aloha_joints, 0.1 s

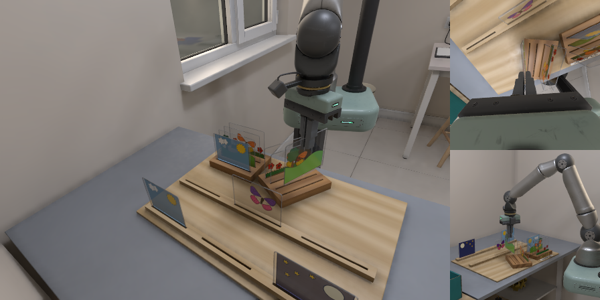R joints 1 19 -2 110 1 50 39, 505 -17 182, 1 0 -100, -67 -75 -1, 2. Torso joints 528. Base. Camera 1019 -27 493, -79 -29 -54, -29 95 -9
[0.013, 0.338, -0.029, 1.922, 0.016, 0.875, 0.679, 0.02, 0.528, 0.000, 0.000, 0.000]

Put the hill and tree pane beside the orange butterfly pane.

[0.011, 0.314, -0.065, 2.028, 0.026, 0.802, 0.787, 0.00, 0.528, 0.000, 0.000, 0.000]
